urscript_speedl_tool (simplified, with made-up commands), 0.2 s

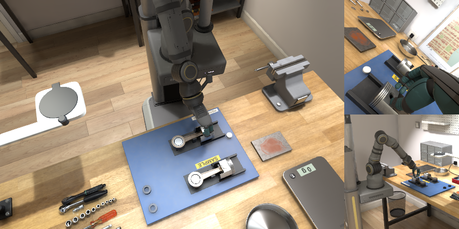R 92 681 348, 10 100 0, 37 -3 -93, 18, tips 13 24 105, 20 55 106, 5 54 105. Base. Camera 766, -2 86 51, 100 3 0

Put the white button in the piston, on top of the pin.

speedl(in_tool([0.009, 0.007, -0.103, 0.00, 0.00, 0.00]), a=5)
rq_move(198)
set_thumb([0.000, 0.000, 0.000])
set_index([0.000, 0.000, 0.000])
set_middle([0.000, 0.000, 0.000])
set_base([0.000, 0.000, 0.00])
